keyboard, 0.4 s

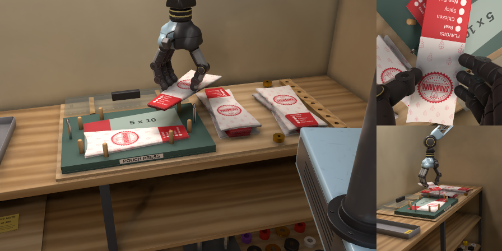R -24 443 1050, -1 100 0, -90 0 43, 56, tips 0 -40 176, 30 39 178, 0 39 178, -30 39 178. Camera 582, -1 49 87, 100 1 0

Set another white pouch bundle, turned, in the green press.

> a76 f1 s22 e26 x15
